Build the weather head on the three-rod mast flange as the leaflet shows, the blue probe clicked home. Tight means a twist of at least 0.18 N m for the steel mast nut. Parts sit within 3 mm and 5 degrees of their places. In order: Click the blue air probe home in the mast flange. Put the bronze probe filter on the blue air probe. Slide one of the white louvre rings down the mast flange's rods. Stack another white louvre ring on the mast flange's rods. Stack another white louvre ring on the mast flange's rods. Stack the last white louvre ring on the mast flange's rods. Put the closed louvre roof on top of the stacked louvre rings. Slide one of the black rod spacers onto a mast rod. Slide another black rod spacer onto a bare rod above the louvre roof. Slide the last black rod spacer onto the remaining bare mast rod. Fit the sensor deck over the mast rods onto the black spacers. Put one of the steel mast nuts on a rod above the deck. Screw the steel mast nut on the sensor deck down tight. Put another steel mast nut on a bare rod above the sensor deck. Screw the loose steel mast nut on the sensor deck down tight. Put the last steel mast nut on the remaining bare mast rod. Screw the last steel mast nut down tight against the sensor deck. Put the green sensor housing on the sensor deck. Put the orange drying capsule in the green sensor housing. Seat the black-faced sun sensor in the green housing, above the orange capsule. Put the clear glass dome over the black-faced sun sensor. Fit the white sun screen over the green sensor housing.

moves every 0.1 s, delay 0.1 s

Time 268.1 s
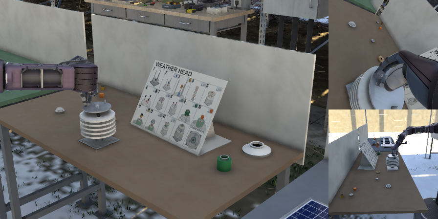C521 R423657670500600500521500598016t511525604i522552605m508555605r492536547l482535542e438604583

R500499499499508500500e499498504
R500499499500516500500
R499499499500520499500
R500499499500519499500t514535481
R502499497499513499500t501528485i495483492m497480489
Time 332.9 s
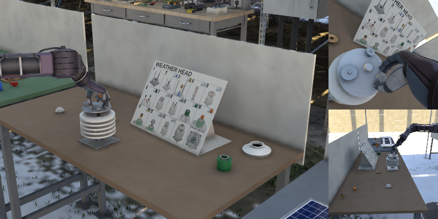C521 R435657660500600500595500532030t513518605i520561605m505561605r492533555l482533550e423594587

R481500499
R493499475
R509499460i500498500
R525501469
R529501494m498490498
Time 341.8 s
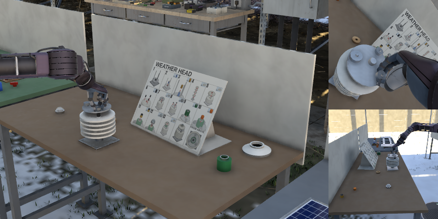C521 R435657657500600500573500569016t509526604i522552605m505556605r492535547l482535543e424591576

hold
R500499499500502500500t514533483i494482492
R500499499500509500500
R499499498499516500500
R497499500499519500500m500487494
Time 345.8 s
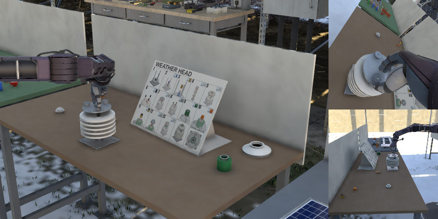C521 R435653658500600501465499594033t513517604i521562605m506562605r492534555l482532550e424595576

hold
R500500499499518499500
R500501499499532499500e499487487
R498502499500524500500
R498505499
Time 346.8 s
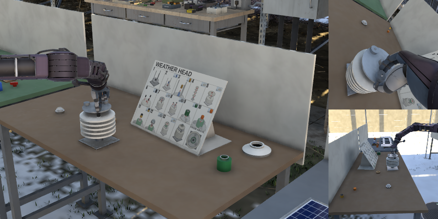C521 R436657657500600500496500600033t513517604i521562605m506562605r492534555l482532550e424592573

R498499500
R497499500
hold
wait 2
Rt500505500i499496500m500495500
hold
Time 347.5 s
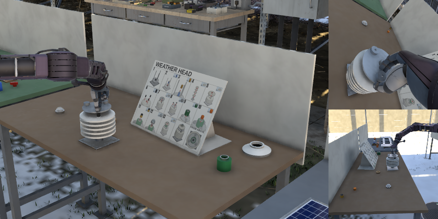C521 R435657657500600500496500600032t513517604i521562605m506562605r492534555l482532550e424592573

Rm500495500
Rt500504500i500496500m500494500
Rt500504500m500499499
Ri500497500m500500499
Rt500499500i500496500
Rt499500500i500500501
Rt501513497i499495499m499493498r500500499
Rt502526490i498489496m499487495r500500497l501501498
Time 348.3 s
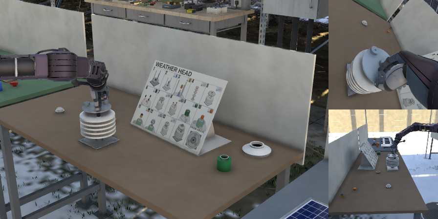C521 R435657657500600500496500600022t513522605i520555606m506557605r492534555l482532550e424592573

hold
Rt502525490i499488496m500487495
R499499501500504500500r500500498l500500498
R499499501500511500500t502525490i498487496r500500498
R499499500500516499500m499487495r500500498l500500498
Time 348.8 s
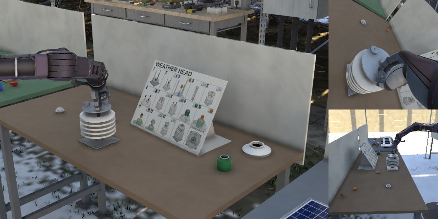C521 R435657657500600499498501600017t513525604i521554605m505556605r492534552l482533547e424592573

R499499500500519499500t503527489m499486495r500500498l500501498
R500499500500519500500t505528488i498487495m499485494r500500498
R500499500500519500500t507531485i498485494m499483492r500500498l500501498e500497502
R500499500500520500500t509532484i497485494m499482491r500501498
R500499500500520500500
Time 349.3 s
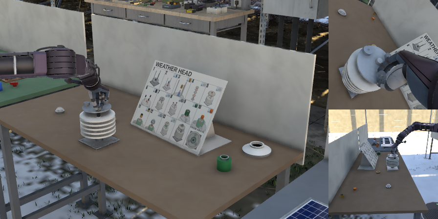C521 R435657657500600499530501596016t508525604i521553605m505556605r492534549l482534544e424590573

R501499500500520500500t511532484l500501499
R501499499500520500500
R501499499500516499500i497485494m500482492r499501499
hold
R501499499500503500500
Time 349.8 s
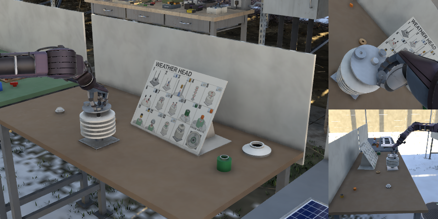C521 R435657658500600500560500580016t508526604i520553605m504556605r492536547l482535543e424591574

hold
Rt512532484
R500499499t507518494i498492497m500491496
R499499500t499500500i500499500m500499500
Rt500498500i500502500m500502500
R499499500t500496500i500504500m500504500
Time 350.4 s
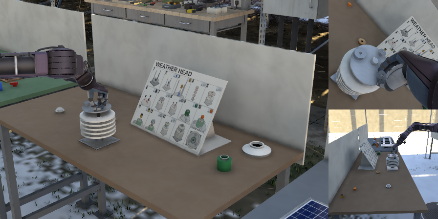C521 R435657658500600500561500580018t508525604i521553605m505556605r491536547l482535543e424591575

Rt502492500i500508500m500508500r500500501l500500501
R498499500t504492500i499509500m500506500r500498503l500498504
R498496500t503495500i499505500m500502500r500498505l500499503
R498492500t503499500i499501500r500499503l501498504e500495498
R498488500r500500502l500500502e499493498
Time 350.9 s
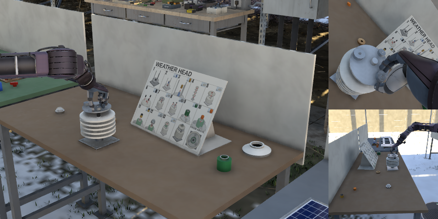C521 R435657658500600500561500579034t510516604i520562605m505563605r491535549l481534545e424590575

R498485500r500500502e499492498
R499486500l500500501e500497495
Rr500500502l501500501e500496499
Rr500500502l501500501
Rl501500501
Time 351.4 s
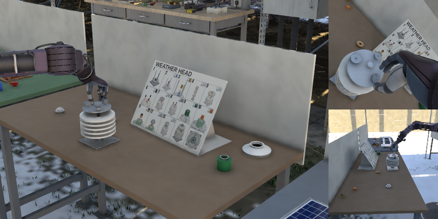C521 R435651658500600500561500579033t512517604i520562605m505562605r491534553l481533548e424587574

R498499500r500500502l500500501
R499502500
R500506500
R501507500500491500500
R500504500500476500500
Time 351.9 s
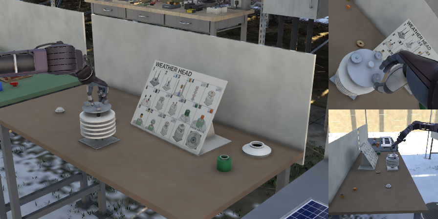C521 R435652658500600500561500579033t512517604i520562605m505562605r491534555l482533549e424588574

R499501499500466500500
R499499499501463500500
R499499500501463500500
R499499501500462500500
R499499501500461499500
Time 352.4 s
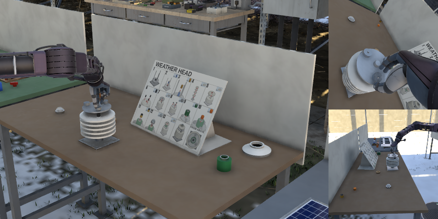C521 R436653657500600500510500600033t512516604i520562605m505562605r491534556l482534549e424589572

R498499500501460500500
R497499500501467500500
R497499500501482500500
hold
hold
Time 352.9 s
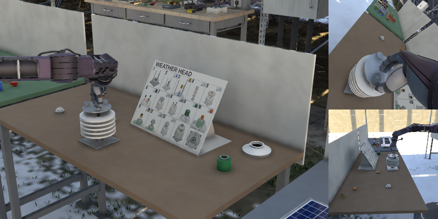C521 R435653658500600501454499589033t512517604i520562605m505562605r491534556l482534549e424595579

hold
hold
R499500500499515500500
R499501500499528500500
R499502499500522499500
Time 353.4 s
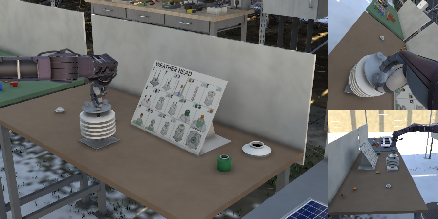C521 R436653658500600500461500592033t512517604i520562605m505562605r491534556l482534549e424594577

R499505499500509499500
R499508500
R498509500
R498506500
hold
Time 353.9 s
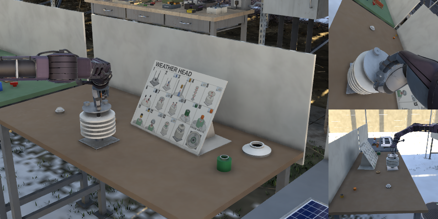C521 R436657657500600499480501598033t512517604i520562605m505562605r491534556l482534549e424594574

R499499500
hold
Rt500504500i500496500m501495500l501499501
hold
Rt500504500i500496500m500495500
Rt500503500i500496500m500495500
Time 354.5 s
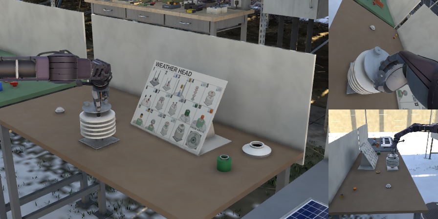C521 R436657657500600499480501598027t513519604i520559605m505559605r491534556l482533550e424594575

Rt500503500i500496500m500495500
Rt500503500i500496500m500495500
Rt500504500i500498500m500500499
Rt501506499i500497499m500496498r500500499l500500499
Rt502519494i499491497m499490495r500500498l500500498
Rt503528488i498486495m499484493
R498499500500501500500t502522492i498489497m499488495r500500497l501500498
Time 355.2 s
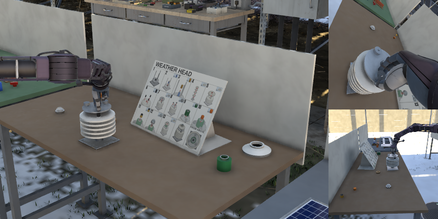C521 R436657657500600499480501598018t513524604i520555605m505554605r491534555l482533549e424594575

R498499500500508500500t502522491i498488496m500487495l501500498
R499499500500515500500t502522492r500500498
R499499500500518500500r500500498l500500498
R499499499500519500500r500500498l500500498
R500499499500519500500t506526490i498488496m499485494r500500498
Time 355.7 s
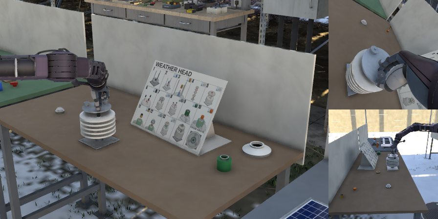C521 R435657658500600499501501600017t510524604i520553605m506554605r492534552l482533546e424593573

R500499499500519500500t508529487i497486495m499483492r500500498l500501498e500493501
R500499499500519499500t510532485i497485494m498481491r500500498
R500499499500520499500r500501498
R499499499500520500500t512531485i497484494m499482491l500501499
R498499500500518500500i496482493m503490495r500501499
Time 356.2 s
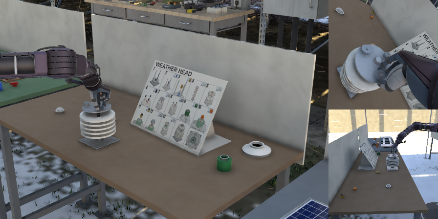C521 R436657657500600499535500594012t508527603i521555605m501547603r492534549l482534544e424590573

R498499501500512500500i496479492m503492496r500501499l500501499
hold
hold
Ri494478491m500495498r500501499
Rt508521491i495483494m500499500
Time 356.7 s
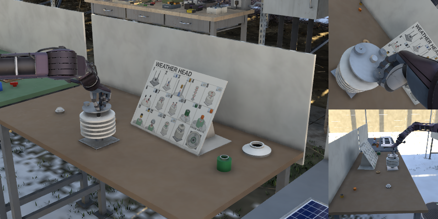C521 R437657657500600500548500588008t510529602i523555605m504543601r492535548l482535543e424590573

R497498501t503507498i499494498m500501500
R499499500t500499500i505500500m500502500r500499501
Rt500497500i503503500m500504500
Rt500495500i502505500m500506501
Rt502491501i499508500m500516503r500499503l500499503
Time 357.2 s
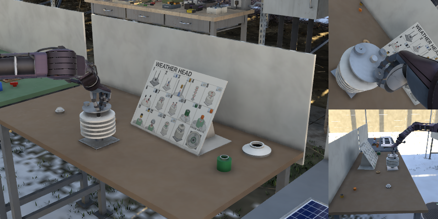C521 R437657657500600500548500588013t509526603i523558605m504545601r492535548l482535543e424590573

Rt503490502i498504500m501519504
R499499500t503494502i497501500l500498505
Rt502498501m501505501r500500505l500500503
Rm501499500
R499498500i499499500l501500501
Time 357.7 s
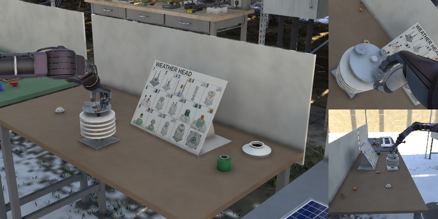C521 R437657657500600500547500588034t512517605i521562605m505564605r492534551l482533547e424590573

R499495500l501499502
R498491500r500500501
R495490502
R493492504501498500500
R494495503500487500500
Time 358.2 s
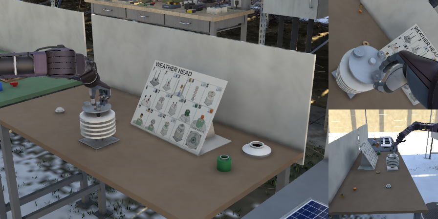C521 R436654657500600500547500588032t513517605i520562605m506562605r492534555l482533550e424590572

R496498501499474500500
R499499500500468500500
R500499500501468500500
R499499500501468500500
R498500500500467500500
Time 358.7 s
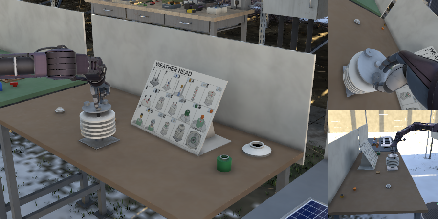C521 R436653657500600500501500600032t513517605i520562605m506562605r492534555l482533550e424590572

R498500500500466500500
R498499501500469500500e500507517
R498499501501480500500
R498499500
hold
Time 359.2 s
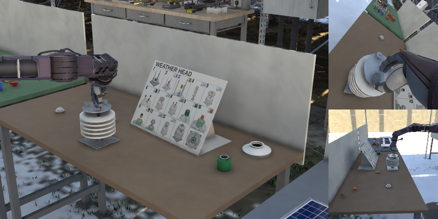C521 R436653658500600500456499590032t513517605i520562605m506562605r492534555l482533550e424594579

hold
hold
hold
R499500500499514500500
R499500500499525500500
R498502499500520499500
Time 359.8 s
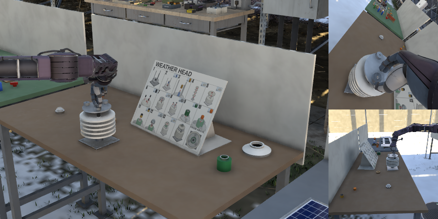C521 R436653658500600500462500592032t513517605i520562605m506562605r492534555l482533550e424594577

R498506498500508499500
R498509499
R499509500
hold
R499501500
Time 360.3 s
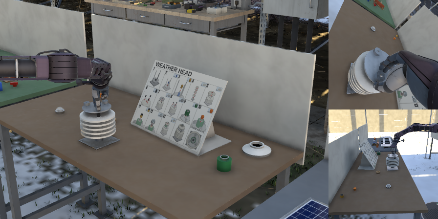C521 R436657657500600500479500598032t513517605i520562605m506562605r492534555l482533550e424594575

hold
hold
Rt500505500i500494500m500495500
hold
Rt500505500i500494500
Rt500505500i500494500m500495500
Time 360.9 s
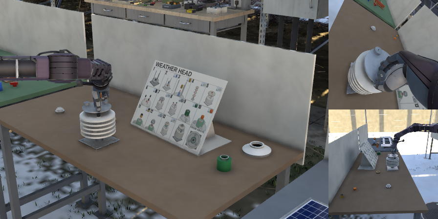C521 R436657657500600500478501598025t513520605i520558606m506558605r492534555l482533550e424594575

Rt500505500i500496500m500495500
Rt500499500i500499500m500498500
Rt501513496i499493497m499495497r500500499l500500499
Rt503526490i498486495m499489495r500500497l500500498
Rt503527489i498486495m499489495
Rt502524491l501500498
R498499500500504500500t502525490i497486495m500489495r500500498l501500498
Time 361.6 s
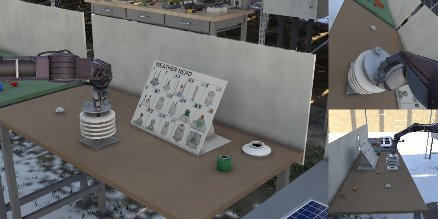C521 R436657657500600499478501598017t513525604i521554605m505554605r492534553l482533548e424594575

R498499500500512500500i497485495r500500498
R499499500500517499500t503526489m500488495r500500498l500500498e499489496
R499499500500519499500r500500498l500500498
R500499500500519500500t506526489r500500498
R500499500500519500500t508529487i497485494m499486494r499500498l500501498
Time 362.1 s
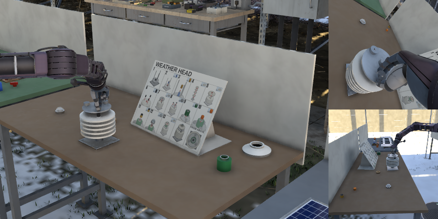C521 R435657657501600499503501600017t509525604i521553605m506555605r492534550l483533545e424590574

R500499500500520500500t510532485i496483494m499484493r499501498e500500497
R500499500500520500500t511532484i496483493m499483492
R501499499500520500500l500501499
R502499499500520499500t514532484r500501499
R502499499500516499500
